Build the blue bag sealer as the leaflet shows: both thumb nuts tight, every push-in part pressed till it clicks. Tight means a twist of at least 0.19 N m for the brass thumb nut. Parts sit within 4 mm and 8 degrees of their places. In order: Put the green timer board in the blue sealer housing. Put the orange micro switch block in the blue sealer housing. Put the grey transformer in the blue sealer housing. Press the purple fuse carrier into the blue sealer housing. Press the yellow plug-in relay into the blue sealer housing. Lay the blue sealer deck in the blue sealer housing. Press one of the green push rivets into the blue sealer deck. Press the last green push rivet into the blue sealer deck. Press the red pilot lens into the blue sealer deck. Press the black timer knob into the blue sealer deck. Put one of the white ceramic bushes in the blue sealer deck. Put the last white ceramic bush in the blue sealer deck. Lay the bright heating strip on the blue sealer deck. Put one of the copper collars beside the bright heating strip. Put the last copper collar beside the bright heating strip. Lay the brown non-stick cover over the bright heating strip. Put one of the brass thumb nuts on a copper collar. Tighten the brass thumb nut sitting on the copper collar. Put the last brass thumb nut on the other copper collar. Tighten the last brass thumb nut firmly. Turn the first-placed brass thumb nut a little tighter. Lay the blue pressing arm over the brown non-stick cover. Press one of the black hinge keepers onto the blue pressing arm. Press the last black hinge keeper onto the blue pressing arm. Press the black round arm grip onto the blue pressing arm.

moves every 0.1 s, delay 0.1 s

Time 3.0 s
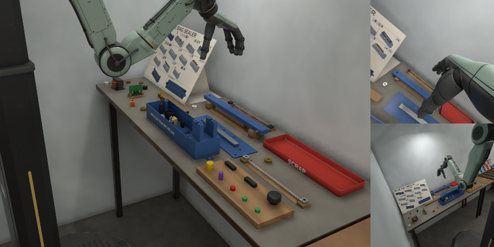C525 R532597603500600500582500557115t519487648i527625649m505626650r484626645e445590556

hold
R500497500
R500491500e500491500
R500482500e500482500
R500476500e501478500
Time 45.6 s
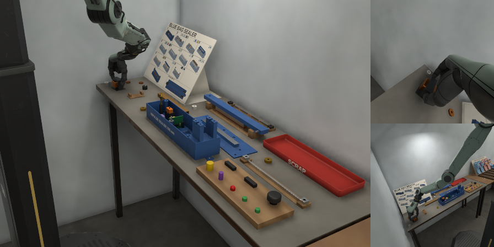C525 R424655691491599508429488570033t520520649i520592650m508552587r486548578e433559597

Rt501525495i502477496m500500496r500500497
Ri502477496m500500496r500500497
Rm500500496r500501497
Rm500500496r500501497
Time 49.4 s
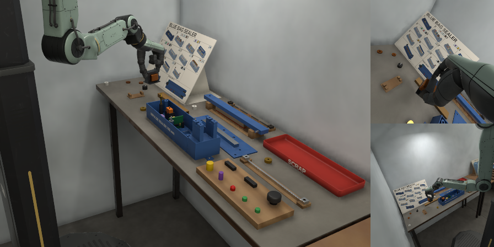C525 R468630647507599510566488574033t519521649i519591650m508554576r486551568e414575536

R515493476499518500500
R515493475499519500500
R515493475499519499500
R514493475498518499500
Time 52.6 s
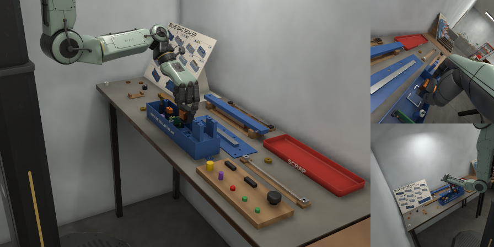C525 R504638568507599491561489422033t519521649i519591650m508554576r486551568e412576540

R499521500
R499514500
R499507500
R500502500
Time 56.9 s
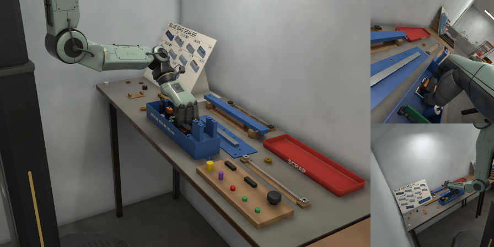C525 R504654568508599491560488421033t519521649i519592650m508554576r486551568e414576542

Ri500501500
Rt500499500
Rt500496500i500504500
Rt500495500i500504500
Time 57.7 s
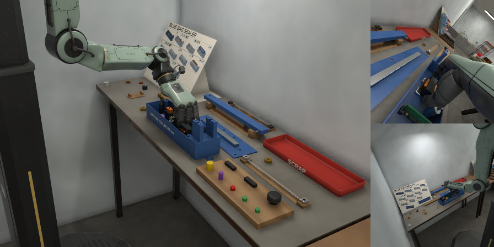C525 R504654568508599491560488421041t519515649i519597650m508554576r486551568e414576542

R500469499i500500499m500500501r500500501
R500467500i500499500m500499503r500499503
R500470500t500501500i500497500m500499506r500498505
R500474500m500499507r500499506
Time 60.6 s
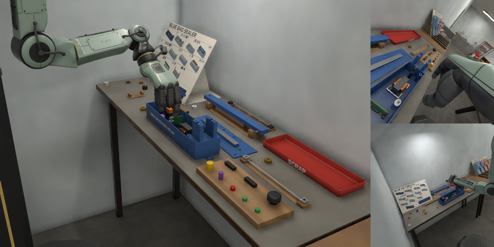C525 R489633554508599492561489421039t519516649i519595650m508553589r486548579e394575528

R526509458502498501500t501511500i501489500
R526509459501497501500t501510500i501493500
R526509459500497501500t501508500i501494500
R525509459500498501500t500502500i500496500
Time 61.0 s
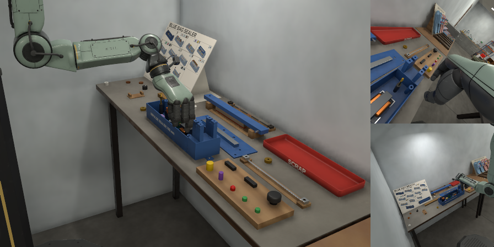C525 R501638535505600495564493424021t520528649i520584650m508553589r486548579e394576531

R525510458501498500500t500499500i500499500
R526510458501498500500t500505499i501494499m500500499r500500499
R526509458501498501500t500501500i500499500m500500501r500500501
R525509459501498501500t500503499i500496499m499500500r501500500
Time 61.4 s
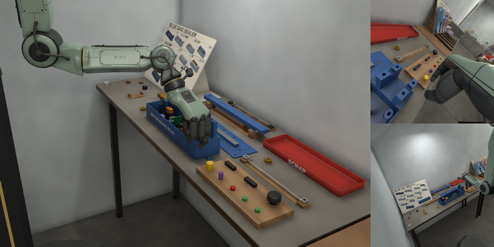C525 R512642518502600498567497426016t520531649i520580650m508553589r486548579e402576533

R524509460500498501500t500510498i501489498m500500498r500500498
R522507465500498500500t499500500i500501500m499500500r499500500
R518506471500498500500m500500501r500500501
R512504480500499500500
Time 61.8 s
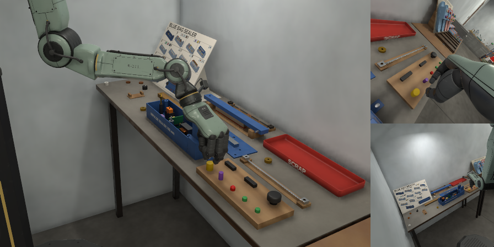C525 R523646501500600500570500428004t520539647i521572649m508553588r487548578e414575531

R507502488t500497501
R503501494
hold
hold
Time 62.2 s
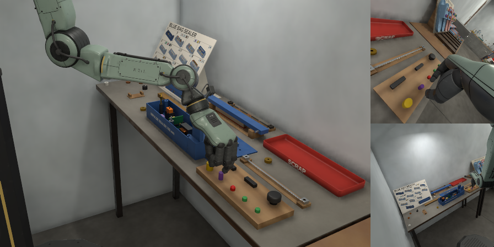C525 R527648495500600500570500429014t519533649i521579650m508553590r487548580e419574529

hold
hold
R504507506
R507515510501499501500
R506516508
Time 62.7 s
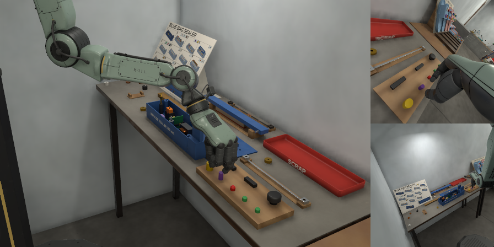C525 R527649496500600500570500429014t519533649i521579650m508553590r487548580e420574529

R503512503t500503500
R500509500t500506500i500497501
R499505500t500506500
R500502500t500506500i500495500
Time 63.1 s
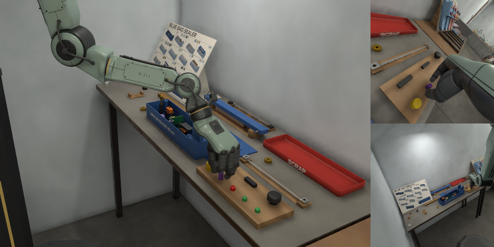C525 R529655498499600501571501429012t519535649i521579650m508553590r487548580e423573529

R500501500t500505500i500493500
Rt500505500i501493500
Rt500505500i501494500
Rt501504498i501494498
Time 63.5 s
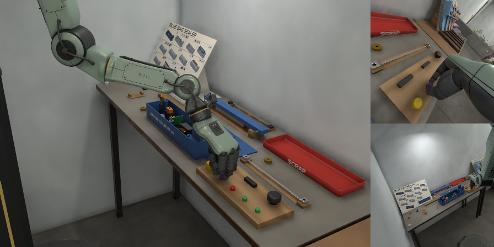C525 R529656498499600501571501429002t519541649i521572651m508553590r487548580e423573529

Rt501514495i502486495m500500497r500500497
R500500500t503523491i504477491m500499496r500500496
Rt503526490i505475490
Rm500500496r500500496
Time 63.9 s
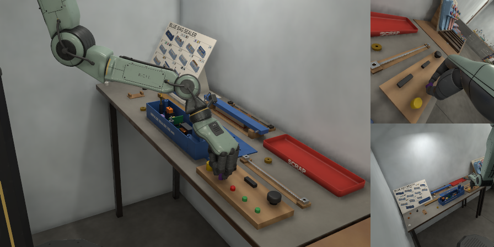C525 R529656498499600501571501429000t519543648i521570650m508553587r487548578e423573529

Ri501475489m500500496
R500498500t508518494i492480491m500500496r500500497
R500493500t508506499i488492496m500500496r500500497
R499487501t510501500i490495497m500500496r500501497
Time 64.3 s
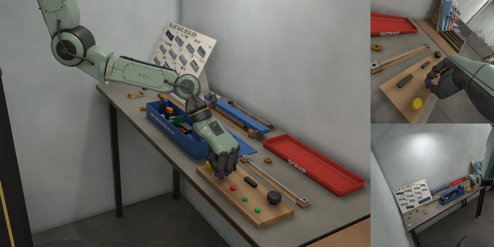C525 R529655498500600501571501429000t510552645i533564649m508552583r487548574e423573529

R496478504t512510498i498489496m500500496r500501497
R495471509t508511497i501490496m500500497r500501497
R490470522t503513496i502487496m500501497
R484472535500500500500t501515495i503484494r499501498
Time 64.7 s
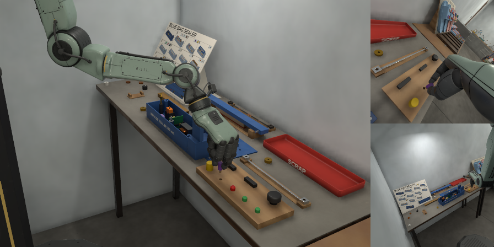C525 R528646500500600501571501429000t515543648i521570650m508552578r487550570e419574530

R481472541t501517494i503481493
R481472542500500500500t501519493i503479492m500501499r499502499
R481473541t503521492i504477490
R481474542500500501500t505523491i505475489
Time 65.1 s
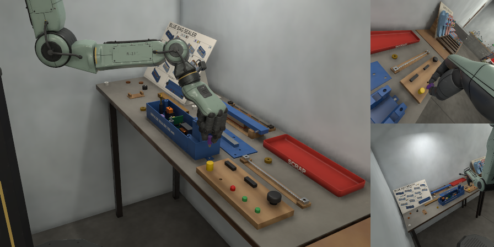C525 R520633516501600500571499429000t511544647i522569650m508554576r486551568e409575533

R480478543t507522492
R480485545i503479491
R479493547t513520494
R478501548
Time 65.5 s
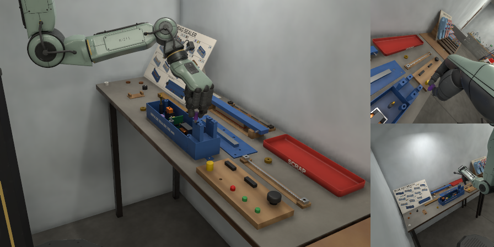C525 R511624535501600499570499429000t501548644i523561648m508554575r486552568e403576533

R478507548t520517496
R478511547
R478514547500500501500
R478515548
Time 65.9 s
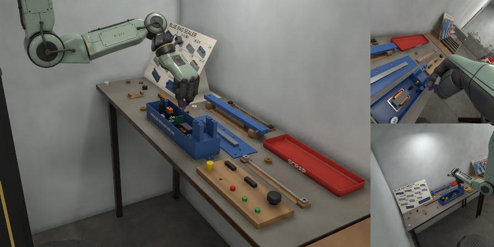C525 R501626555501600499570498429000t501557641i527554645m508554575r486552568e401576533

R478515548
R478515548
R478515547501500500500
R478515547
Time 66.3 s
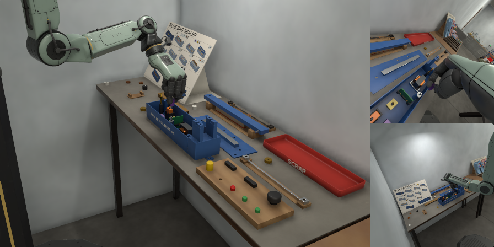C525 R491632576501600498570498429000t502557641i527554645m508555575r486552568e404576536

R478515547
R480516545
R486520532
R492523518
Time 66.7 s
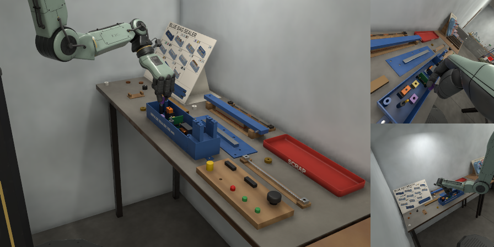C525 R482639596502600498570497429000t502557641i527554645m508555575r486552568e408575545

R496520508
R499514502
R500507500
R500502500500500500500t519505501i497496498r500500499
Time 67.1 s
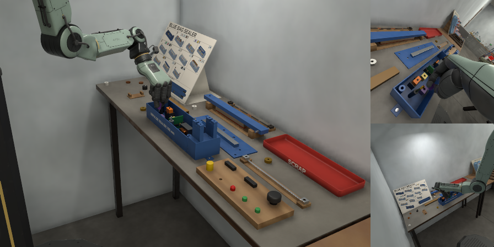C525 R479647601501600498570498429000t502557641i527554645m508555575r486552568e410574548

Rt518498504i496503501
Ri497502501
Rt521502503i499500501
Ri500498500
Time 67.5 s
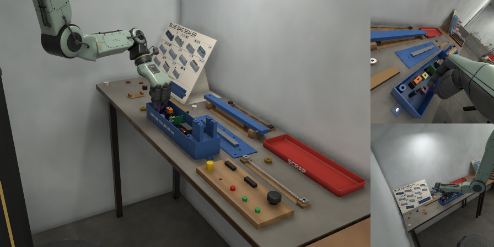C525 R479648601501600498570498429000t499551643i524558647m508554575r486552567e410574549

hold
Rt515510499i501490496
Rt509514496i501485494r500500501
Rt505513497i501486495
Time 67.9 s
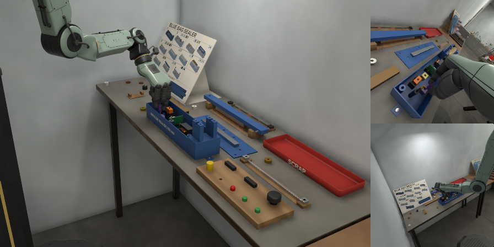C525 R479648601501600498570498429000t511544648i523568651m508554575r486552567e410574548

Rt504513496
hold
hold
hold
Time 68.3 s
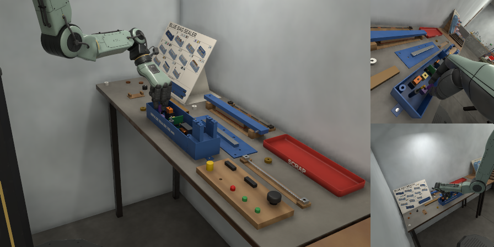C525 R479648601501600498570498429000t510543648i522568651m508554575r486552568e410574548

R501501500499500500500
R501503501498499499500
R501504501497499498500
R501504501
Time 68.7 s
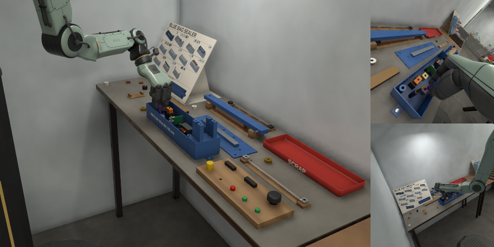C525 R480649601502600497571496429000t510543648i522568650m508554575r486552568e410574549

hold
hold
hold
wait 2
R500503500499500500500
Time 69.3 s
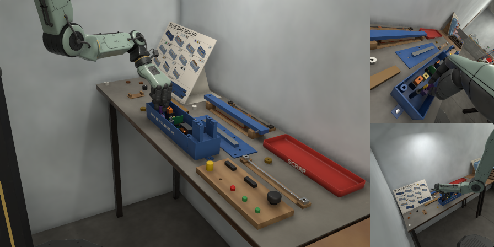C525 R480650601503600495571494430000t510543648i522568650m508554575r486552568e411574550

R500505500
R500505500
R500506500t504515496i503485494
R500507499t503517495i503482493
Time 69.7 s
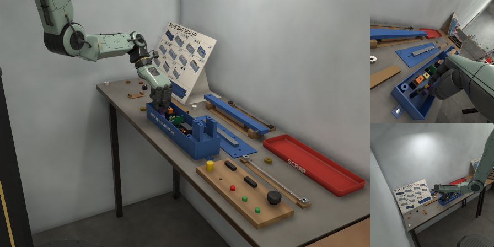C525 R480651601503600494571494430000t510543648i522568650m508554575r486552568e411574551

R500507499t503519494i503480492
R499507500t504521493i503479491
R499508499t506523492i504477490
R499508499t508525492i504476489
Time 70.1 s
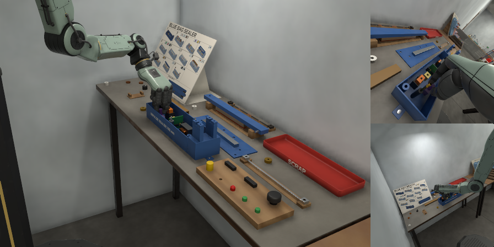C525 R480652601504600495571494429000t504545646i522564649m508554575r486552568e412573552

R498509499i504478490
Rt520522494i502484492
hold
hold
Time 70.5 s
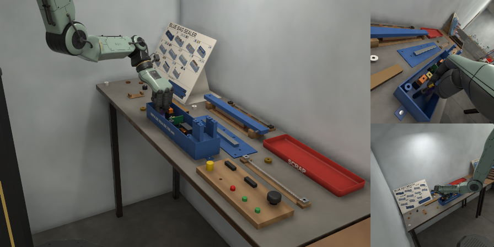C525 R481654602504600495571493430000t498556642i525553645m508555575r486552568e412573553

hold
R494500495
R494497495
R494494495
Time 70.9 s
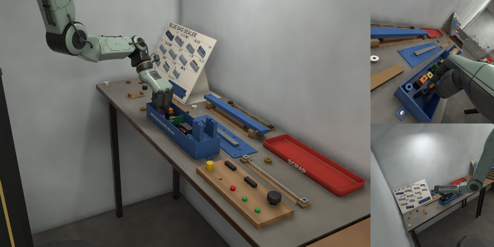C525 R482654602505600495571494430000t497557641i524553645m508555575r486552568e412573553

R494493496
R494494496
hold
hold
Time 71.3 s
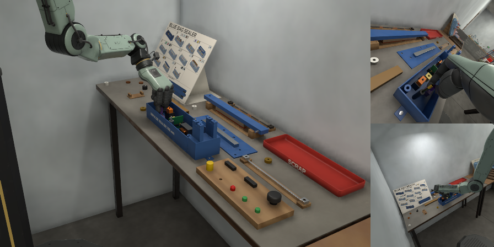C525 R481652602504600495571493430000t497558641i525549643m508555575r486552568e411573552

Ri501496498
R498501497
hold
hold
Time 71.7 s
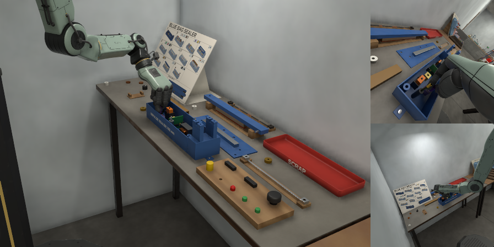C525 R481652602504600495571494430000t498560640i525546642m508555575r486552568e411573552

hold
R498503498500500500500
R499504499t520501503i498511507r500500499
R500505500t510497503i498512507
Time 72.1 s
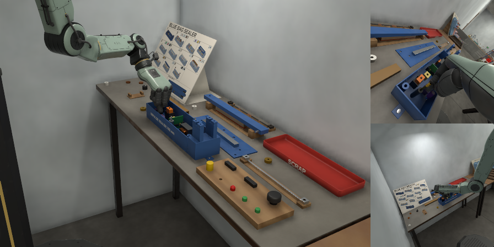C525 R480653601503600494571494430000t511564641i527541639m508556575r486552568e411573551

R501505501t510499501i498509505
R501505500t509502500i499506503
R500504500t510505498i500503501
Rt510507498i500502501
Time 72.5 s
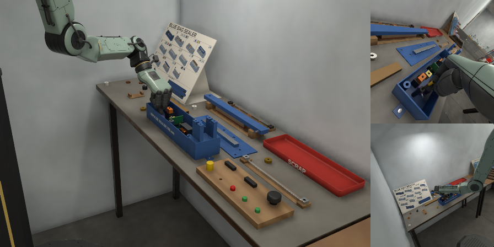C525 R480655601503600495571494430000t511562642i526542640m508555575r486552567e412573552

R500501500
Rt509500501i499509505m500500498r500501498
Rt507491505i499515507m500501497r500501497
R500499500t505484508i498520508m500500498r500501498
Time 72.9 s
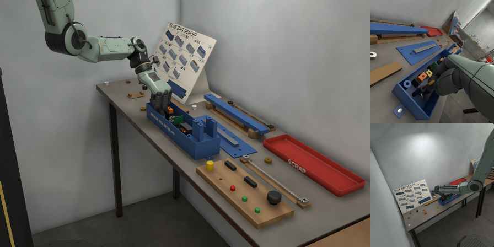C525 R480656601503600494571494430000t513565641i526543641m508556575r486552566e412573552

R500497500i498517506m500498502r500499502
R499496499t506487506m500497505r500499505
R499496499t507491504i500512505m500498506r500498506
R500495500t506491504m500499506r500498505
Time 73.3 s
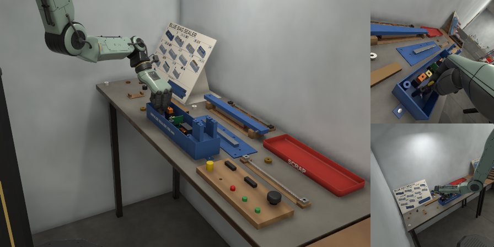C525 R480655601503600495571494430000t511559645i525551643m508554575r486551567e412573552

R501495501m500499505
R500495500t505491503i500511504r500500502
R500497500i501510504
hold
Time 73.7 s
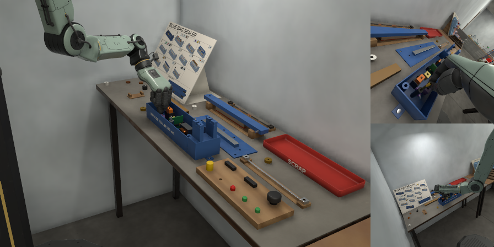C525 R480652601503600495571494430000t511557646i526554645m508553581r486550572e411574551

Rt504493502m500500501
Ri501505502
Rt502503499i501498499m500500501r501499501
Rt503513495i502488495m500500499r501500500
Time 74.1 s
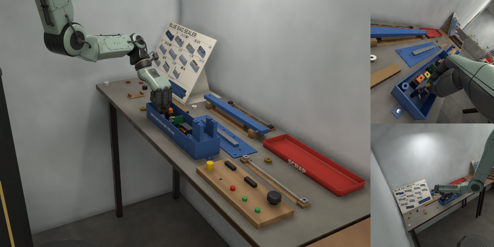C525 R480652601503600495571494430000t514549648i527563648m508553582r486550573e411574551

Rt502500501i497505501m500500507r500498507
Ri496506502
Rm500500507r500499506
R500502500
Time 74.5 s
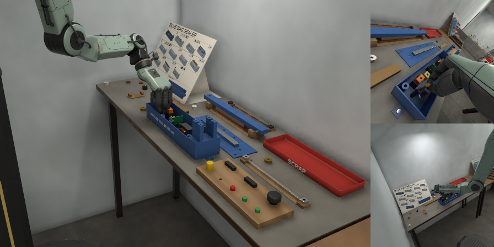C525 R480652601503600495571494430000t515551648i526564649m508552587r486548578e411574551

R500504500i499500501
R500505500t501501500
R500504500i499498500
R500504500t502501500i500496500
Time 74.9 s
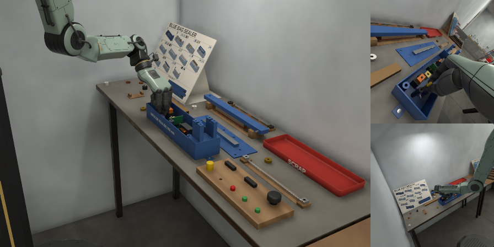C525 R480654601503600494571494430000t517549649i524567650m508553590r487548580e412573552

R500505500t502507498i500494498m500500499r500500499
Rt504516495i502485494m500500496r500500497
R500500500t505525490i504476489r500500496
Rt505525490i504477489m500500496r500500496
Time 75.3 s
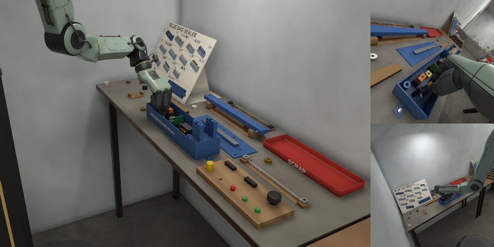C525 R480654601503600495571494430000t516551648i524564650m508553589r487548579e412573552

R501500500t506523490i505478490m500500496r500500496
Rt506522490i505479490m500500496r500500497
Rt506521490m500500496r500500497
Rt505514493i505487494m500500496r500501497
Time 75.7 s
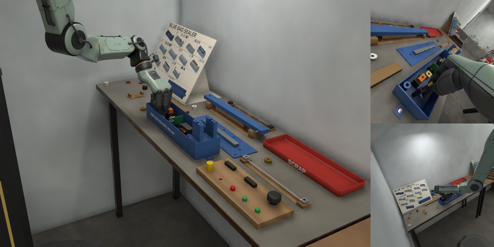C525 R480654601503600495571494430000t514553647i522563649m508553583r487548574e412573552

Rt504506497i503495498m500500496r500501497
Rt503498500i502503501m500500497r500501497
Rm500501497r500501497
Rm500501500r500501499
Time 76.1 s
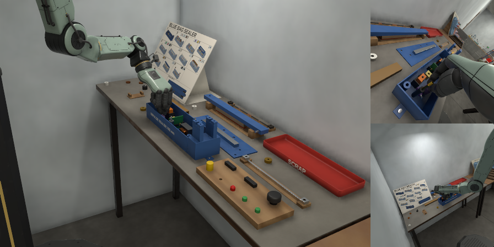C525 R480654601503600495571494430000t516552647i526564649m508553578r487549570e412573552

Rt502503499i501498499m500500503r500500502
Rt502513495i502488495
Rt503521491i501479490m500500501r500500501
Rt503515494i502486494m500500497r500501497
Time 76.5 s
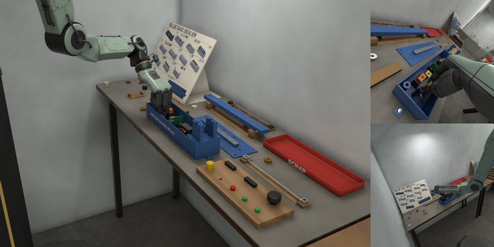C525 R480654601503600495571494430000t517552647i526564649m508553580r487550571e412573552

R500496499501501500500t502509496i500490496m500500497r500500497
R501487497503502501500t503493501i497503501m500499502r500499502
R502481496504504502500t502478504i496517504m500499504r500497508
R503482497504507503500t502474504i496523504m500500511r500497508
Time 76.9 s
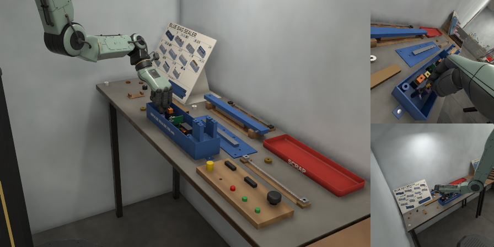C525 R480652601503600497570496428000t514558643i529557647m508553578r487550569e411574550

R504487498503510503500t503477504i498522504m500500509r500499507
R506492501501514504500t501490501i498510501r500501505
R507495502500516504500t501498501i498501500
R507496502500517504500
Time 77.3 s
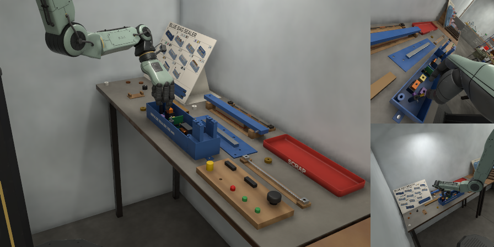C525 R482645600498600501558502418014t517533647i525580651m508552589r487548578e414573552

R506497501500518505500t501501501i498498500
R506496502500517505500t501502501
R505497502501516504500t501502500i498499500
R504500504501515504500i499499499
